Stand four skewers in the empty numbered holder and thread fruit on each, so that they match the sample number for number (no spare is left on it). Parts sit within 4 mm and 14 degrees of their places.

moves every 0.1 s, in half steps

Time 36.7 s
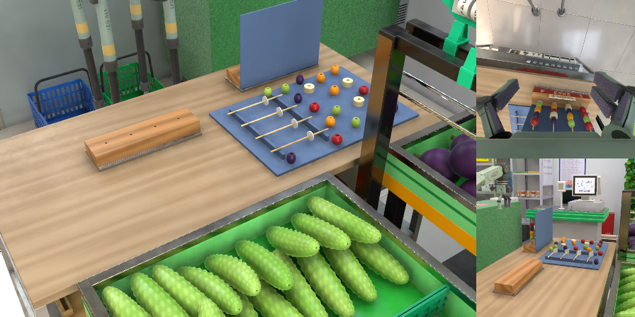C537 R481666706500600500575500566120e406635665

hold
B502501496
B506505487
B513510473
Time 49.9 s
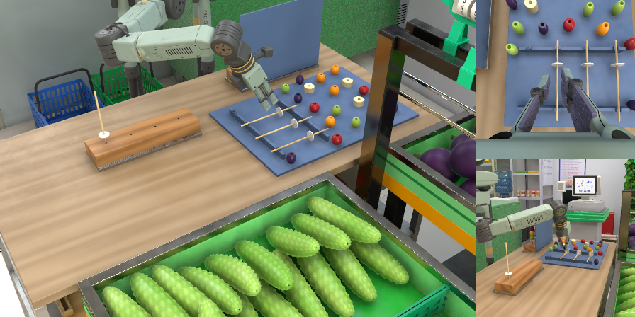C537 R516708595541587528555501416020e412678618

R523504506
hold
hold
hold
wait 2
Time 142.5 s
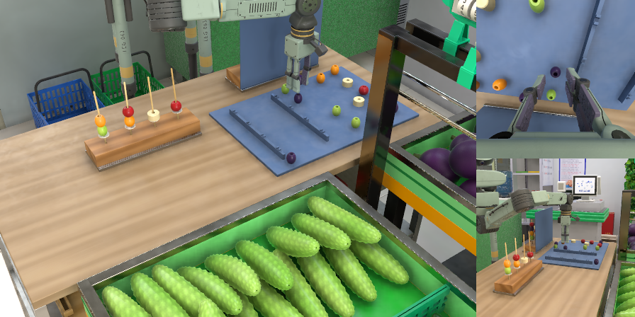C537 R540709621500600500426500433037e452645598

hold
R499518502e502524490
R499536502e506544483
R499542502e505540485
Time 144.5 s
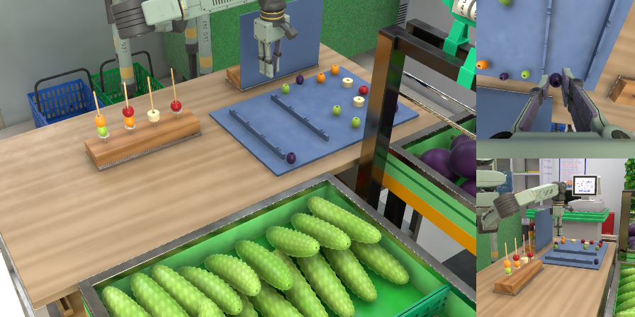C537 R516691611501600500426501433021e431649596

R383448448e385486529
R380450449
R380452449
R383454448
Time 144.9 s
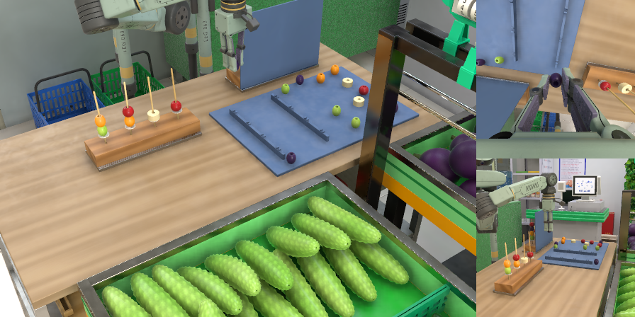C537 R491680600501600500426501433021e407648603

R379456447e409498549
R380458449e413476565
R377460448e417478570
R379466447501500503500e430478571
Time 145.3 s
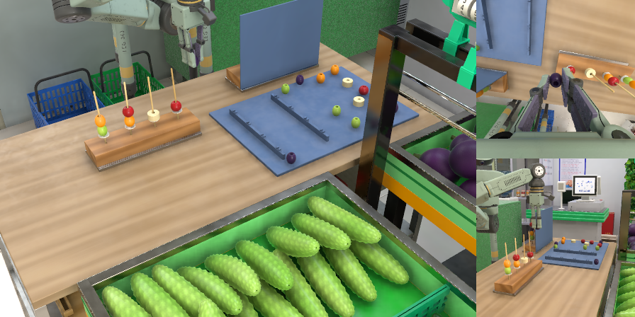C537 R465672589501600500426501433021e388646615

R379476447e439488565
R380482449e448484566
R401492457e459492551
R425500468
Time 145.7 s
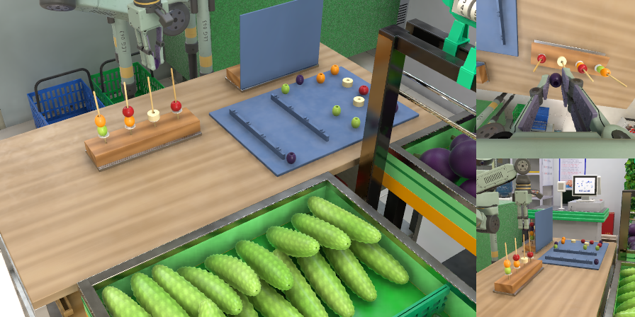C537 R442669580501600501426501433021e377644629

R460504482
R480504491
hold
hold
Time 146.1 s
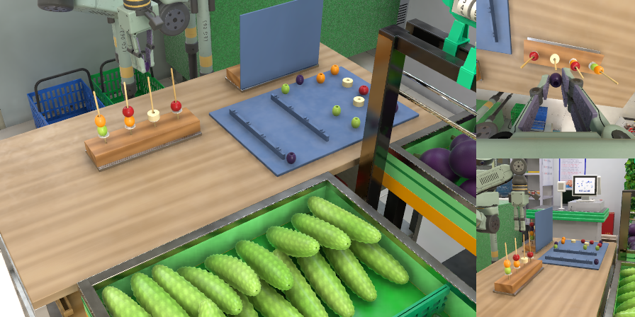C537 R438669578500600500426500433021e375645630

hold
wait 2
R505502494
R509504489
R509508489
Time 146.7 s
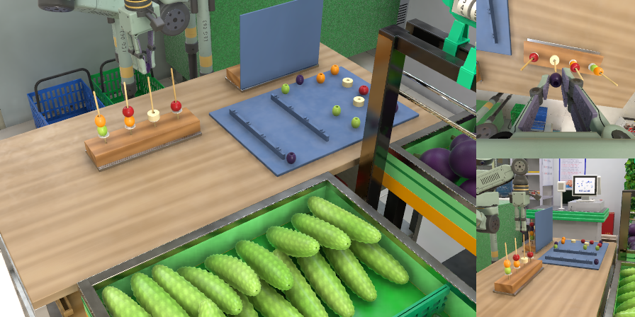C537 R439670577500600500426500433021e375645629

R507512494
R503522497
R500534500
R500552500
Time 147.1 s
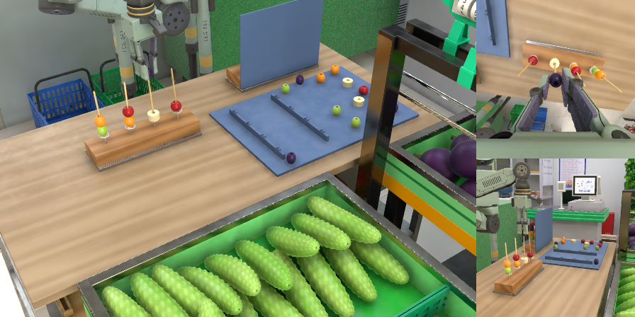C537 R440674576500600500426500433021e375647628

R500566500
R502574501e483524508
R501574503e485506517
R499572502e484510515
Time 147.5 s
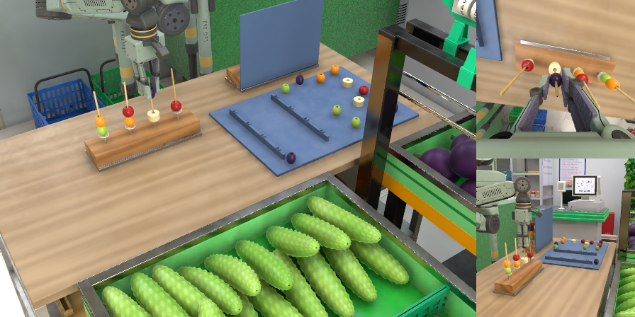C537 R440689576500600500426500433021e372651630

R499570502e486520507
R500548500
R500520500500500500515
R500506500
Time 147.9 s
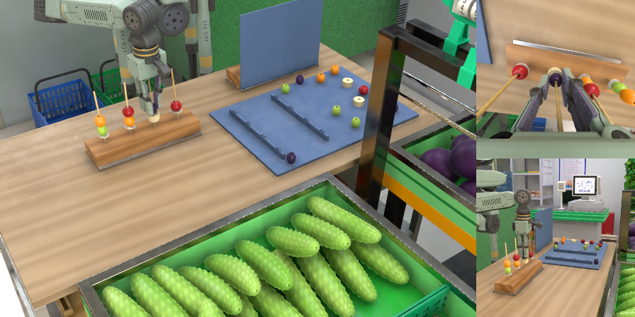C537 R440699576500600500426500433023e370654630

hold
hold
hold
hold
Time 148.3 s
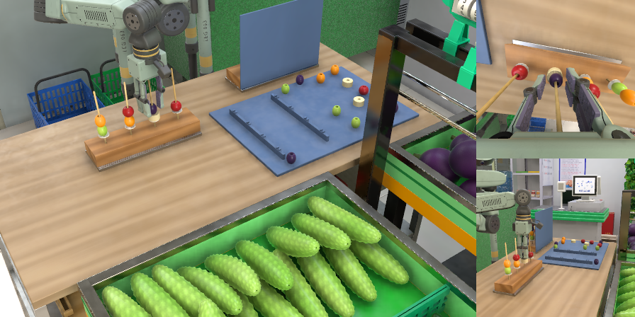C537 R440700576500600500426500433037e370655630

R500472500
R500440500
R500404500
R502380501500500500505
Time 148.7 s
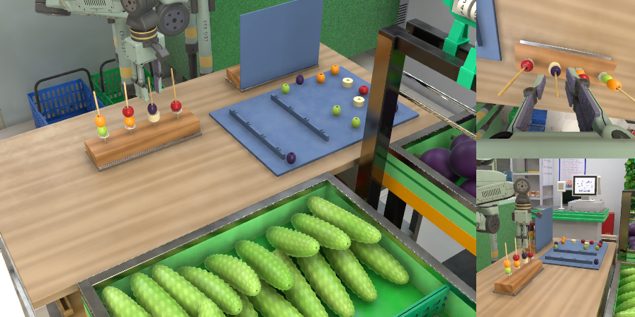C537 R440685576500600500426500433037e372649631

R512376503
R529396504500500500500
R566446510498500499500
R601494516
